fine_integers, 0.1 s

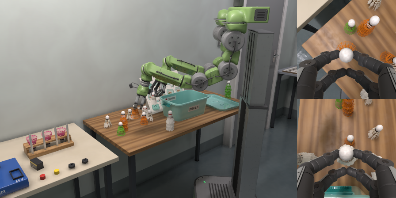R 534 -50 202, 35 32 -88, 69 -72 1, 19, tips 18 -17 146, 18 18 146, -18 6 142, -18 -7 142. L 621 197 199, 28 0 -96, 4 -100 1, 19, tips 18 17 146, 18 -18 147, -18 -7 142, -18 6 142. Base. Camera 371 1769 791, 11 -94 -32, -99 -11 -1
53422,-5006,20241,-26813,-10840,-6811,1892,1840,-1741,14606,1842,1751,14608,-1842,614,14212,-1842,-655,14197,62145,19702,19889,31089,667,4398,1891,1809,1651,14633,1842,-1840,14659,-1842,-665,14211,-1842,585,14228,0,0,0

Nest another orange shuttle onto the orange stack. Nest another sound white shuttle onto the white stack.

48907,-2450,20887,-25577,-12701,-6436,399,1840,-620,14202,1842,209,14027,-1842,232,14041,-1842,-265,14041,64131,22558,21446,31204,2002,4474,400,1813,460,14170,1842,-47,13981,-1842,-192,14016,-1842,100,14033,8,10,1
